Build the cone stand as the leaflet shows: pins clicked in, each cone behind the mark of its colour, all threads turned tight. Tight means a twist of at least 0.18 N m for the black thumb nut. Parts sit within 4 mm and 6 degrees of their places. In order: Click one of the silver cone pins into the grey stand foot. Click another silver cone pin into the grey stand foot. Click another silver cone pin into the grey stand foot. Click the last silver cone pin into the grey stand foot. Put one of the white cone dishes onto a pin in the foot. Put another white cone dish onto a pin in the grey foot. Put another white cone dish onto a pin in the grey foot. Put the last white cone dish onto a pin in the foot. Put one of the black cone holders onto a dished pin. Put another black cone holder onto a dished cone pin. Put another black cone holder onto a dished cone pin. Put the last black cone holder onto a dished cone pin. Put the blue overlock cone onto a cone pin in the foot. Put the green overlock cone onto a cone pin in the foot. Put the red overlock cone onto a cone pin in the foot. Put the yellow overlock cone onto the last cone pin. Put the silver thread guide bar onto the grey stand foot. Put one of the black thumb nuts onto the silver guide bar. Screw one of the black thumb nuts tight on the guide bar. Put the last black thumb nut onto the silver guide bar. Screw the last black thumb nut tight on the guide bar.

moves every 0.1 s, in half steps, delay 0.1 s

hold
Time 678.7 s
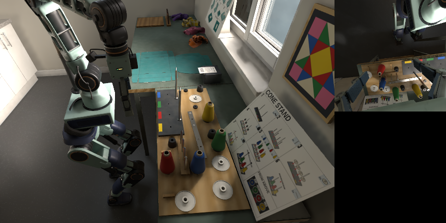C543 R466604374500600500481500598138e396527427

hold
Re492502490
hold
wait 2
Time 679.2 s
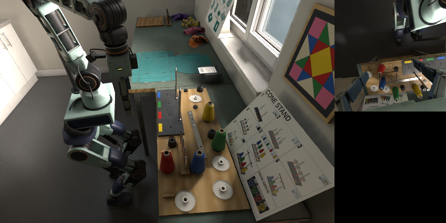C543 R466604374500600500481500598138e395527426

hold
B500497497
B501490489
B502481480
B503475474
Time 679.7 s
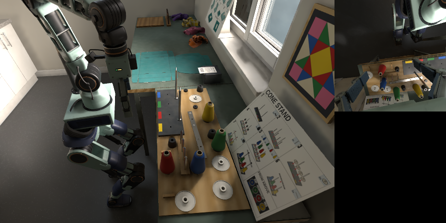C543 R465603372500600500482500598138e395527424

B503472471
B502472471
B502477475
B502483482
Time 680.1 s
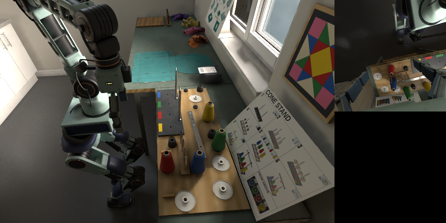C543 R463604355500600500491500600138e397527413

B501492491
hold
hold
hold
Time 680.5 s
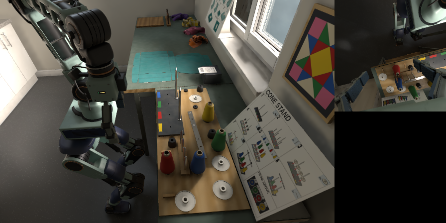C543 R462604349500600500494500600138e398527409

hold
hold
R516512505500506500460
R534528509500512500460
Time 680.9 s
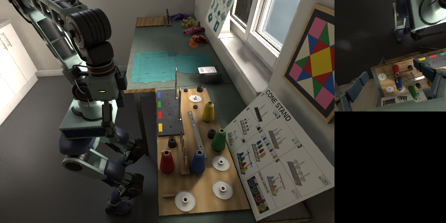C543 R462604349500600500494500600138e398527409

R555544514500518500460
R567554517500524500460
R570558519500526500460
R573560518500526500460
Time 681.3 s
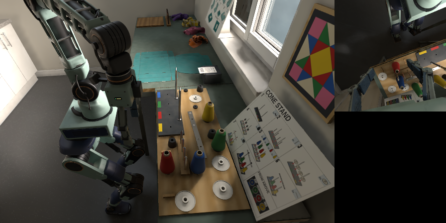C543 R473612352500600500508500600101e410526410

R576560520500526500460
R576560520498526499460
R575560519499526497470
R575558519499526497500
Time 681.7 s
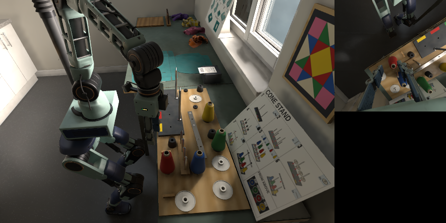C543 R489626356499600500527500596043e430527413

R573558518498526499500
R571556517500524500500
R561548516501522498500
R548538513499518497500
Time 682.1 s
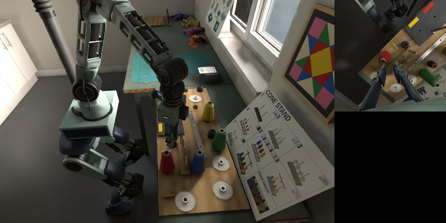C543 R505639360498600500545501589027e449533415

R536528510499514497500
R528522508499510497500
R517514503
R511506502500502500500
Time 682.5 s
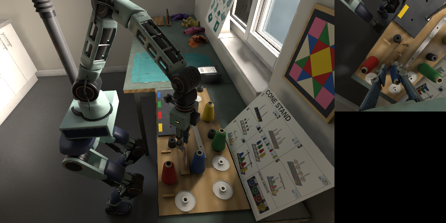C543 R514646362499600500555501583027e457537416

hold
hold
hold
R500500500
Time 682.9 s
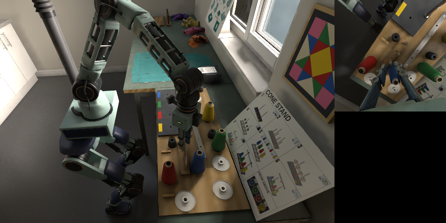C543 R515647362499600500556501583027e459538417

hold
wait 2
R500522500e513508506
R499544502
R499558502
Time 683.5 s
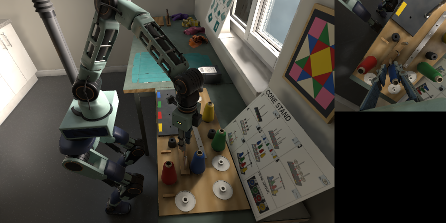C543 R515648362499600500556501583027e460539417

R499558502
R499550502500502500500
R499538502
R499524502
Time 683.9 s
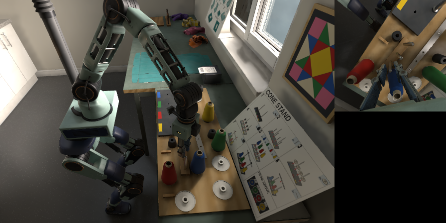C543 R515661362499600500556501583027e466543416

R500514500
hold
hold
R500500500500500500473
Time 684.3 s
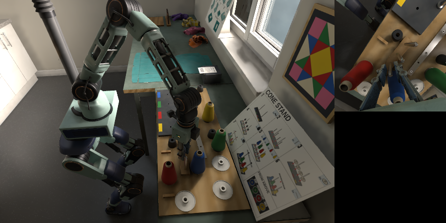C543 R515664363499600500557501582027e467544416

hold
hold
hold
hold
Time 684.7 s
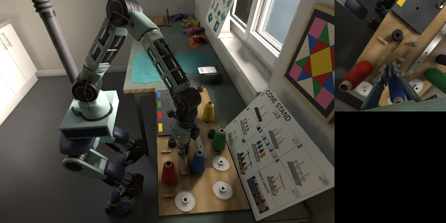C543 R515664363499600500557501582011e467544416

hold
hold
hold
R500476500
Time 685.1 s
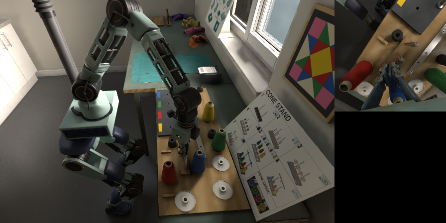C543 R515664363499600500557501582010e467544416

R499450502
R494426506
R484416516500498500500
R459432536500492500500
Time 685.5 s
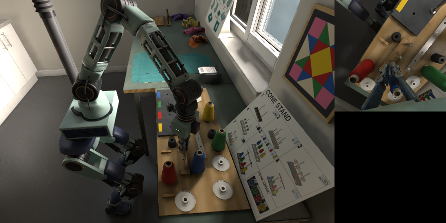C543 R515655363499600500557501582010e462540417

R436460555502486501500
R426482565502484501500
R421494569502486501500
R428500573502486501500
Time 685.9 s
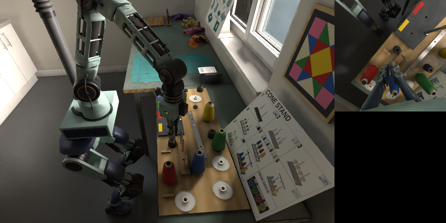C543 R503644374500600500549500587010e442530419

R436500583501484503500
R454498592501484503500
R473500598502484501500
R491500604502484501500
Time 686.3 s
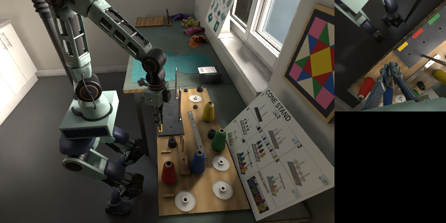C543 R489644392500600499539501592010e420526414

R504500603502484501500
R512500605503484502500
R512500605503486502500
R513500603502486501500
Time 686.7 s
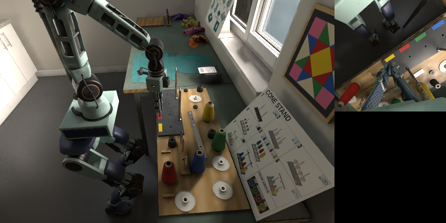C543 R489644415499600499527501596010e417526415

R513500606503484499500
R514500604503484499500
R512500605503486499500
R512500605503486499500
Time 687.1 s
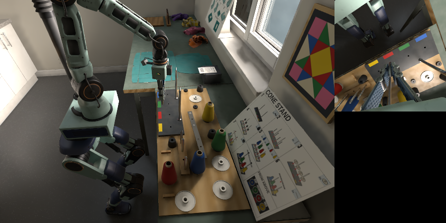C543 R492644437499600500516501599010e422526421

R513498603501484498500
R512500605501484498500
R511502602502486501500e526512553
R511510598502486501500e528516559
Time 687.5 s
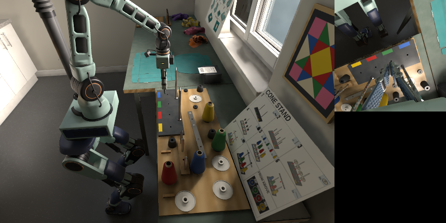C543 R495644461499600499504501600010e428528430

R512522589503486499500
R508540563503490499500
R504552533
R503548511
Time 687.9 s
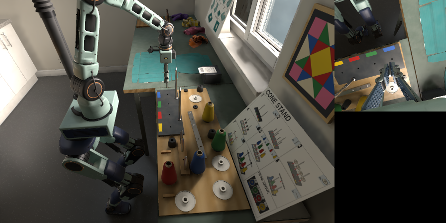C543 R498649479498600499495500600010e435532442

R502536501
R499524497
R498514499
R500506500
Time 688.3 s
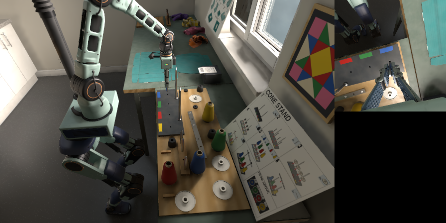C543 R498658481499600500495500600010e439534446

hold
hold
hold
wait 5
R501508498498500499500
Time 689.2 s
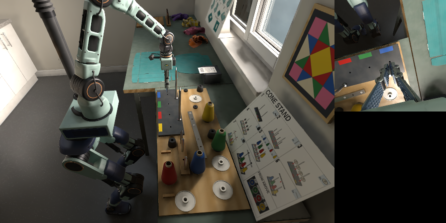C543 R498659481499600500495500600010e439534446

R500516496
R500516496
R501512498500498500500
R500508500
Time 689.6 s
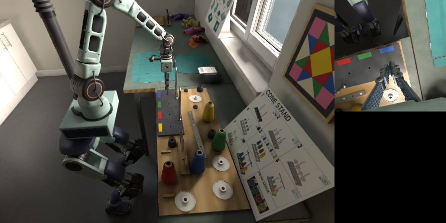C543 R498662480499600500494500600010e440535447

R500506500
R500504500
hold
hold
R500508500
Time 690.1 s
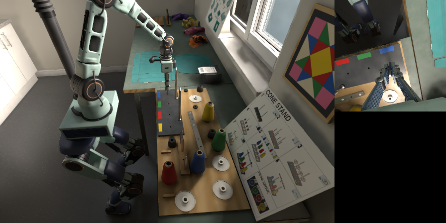C543 R498663480499600500494500600010e441535448

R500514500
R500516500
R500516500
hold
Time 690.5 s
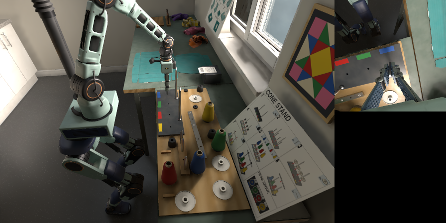C543 R498664480499600500494500600010e441536449

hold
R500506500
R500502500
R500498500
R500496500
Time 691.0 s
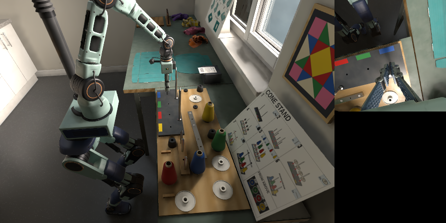C543 R498664480499600500494500600010e442536449

hold
hold
hold
R500500500
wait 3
R500498500500500500514
hold
R500498500
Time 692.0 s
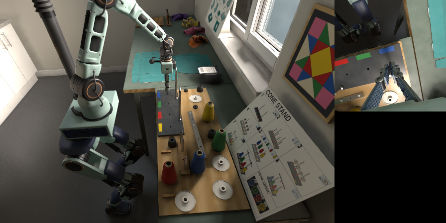C543 R498664480499600500494500600012e441536449

hold
hold
hold
R500474500
R498446499
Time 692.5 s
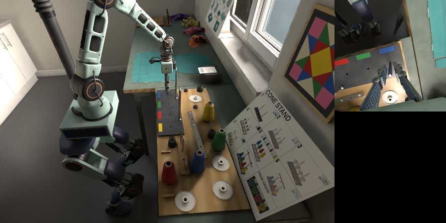C543 R498664480499600500494500600024e441536448

R499420497
R500408488500500500503
R500412461
R498432429
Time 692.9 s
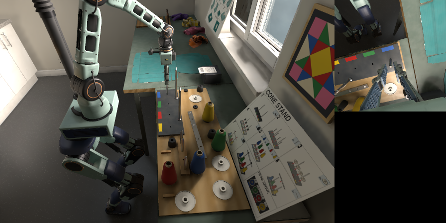C543 R498648479500600500494500600024e435531441

R497464407
R496486395
R496496390
R496500390
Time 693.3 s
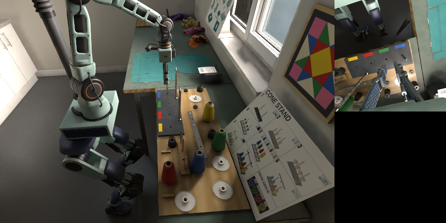C543 R497638460499600500494500600027e427527428

R496502390
R497500389
R498500391
R498502391
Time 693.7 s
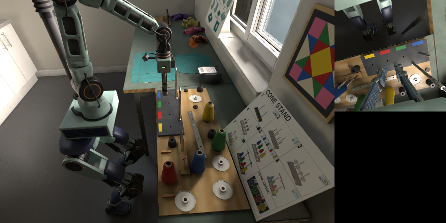C543 R496638436499600501494499600027e421526419

R507502392
R514504392
R523508392
R528510395
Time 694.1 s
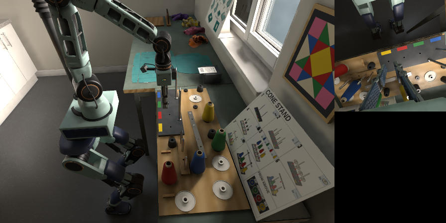C543 R496639412499600501494499600027e421526417

R533510394
R537510396e570516516
R539512397e576520513
R539512397e579524501
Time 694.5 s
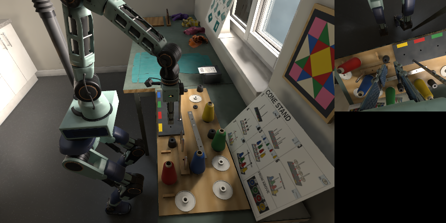C543 R503641389499600501494499600027e434528419

R536512398e577526488
R535512400e573530479
R531510414e562530474
R528510426
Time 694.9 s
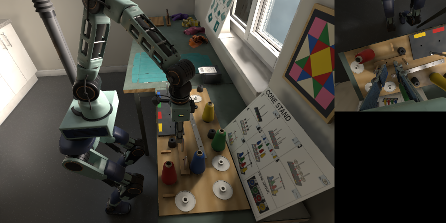C543 R511644366499600501494499600027e452534417

R522508443
R516504458
R509502473
R505502484
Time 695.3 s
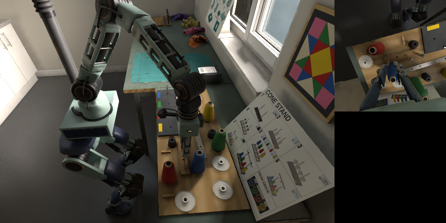C543 R515645353499600501494499600027e461540411

hold
hold
hold
hold
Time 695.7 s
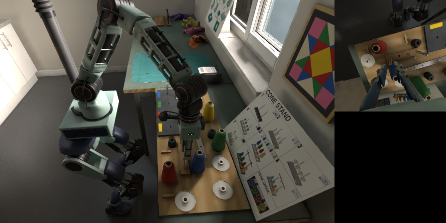C543 R516645351499600500494500600027e462541410

hold
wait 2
R500522500
R499546502
R499560502
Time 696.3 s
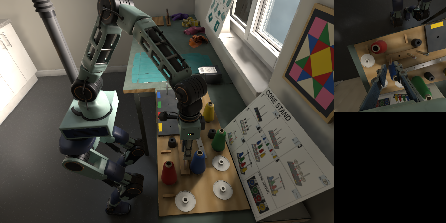C543 R516647351499600500494500600027e463541410

R500560500
R500554500
R500540500
R497528501498500499500
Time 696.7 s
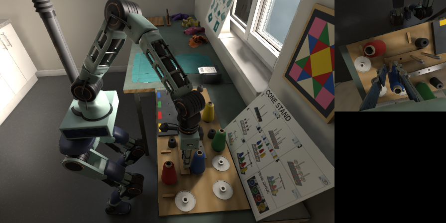C543 R516660351499600500494500600027e468545408

R499516502
hold
hold
R501500498500500500473
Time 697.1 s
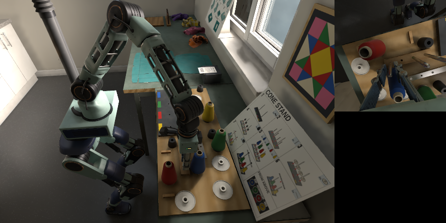C543 R516664351499600500494500600027e469546408

hold
R500500500
hold
hold
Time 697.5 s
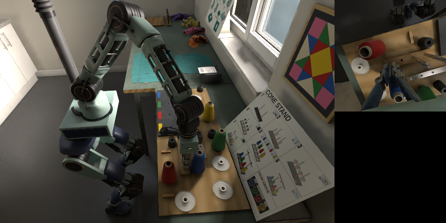C543 R516664351499600500494500600010e469546408

hold
hold
hold
R495476504
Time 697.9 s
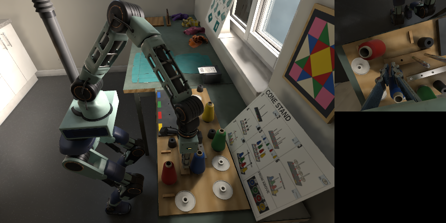C543 R516664351499600500494500600010e469546408

R486454512e473476518
R460448532e447460529
R436450548e422448532
R424450557
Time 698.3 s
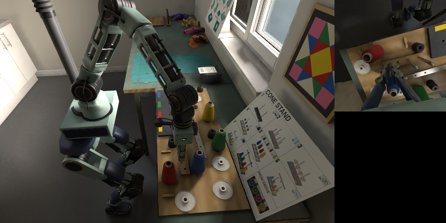C543 R510655356500600499494501600010e463541412

R423450561
R429454567
R436462576
R453478590
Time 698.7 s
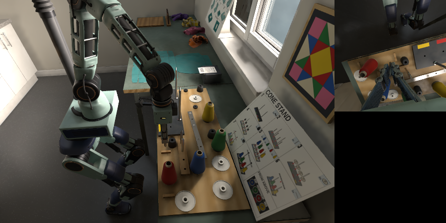C543 R494645370500600499494501600010e439529417

R471492602
R494508606
R509518606
R513522606
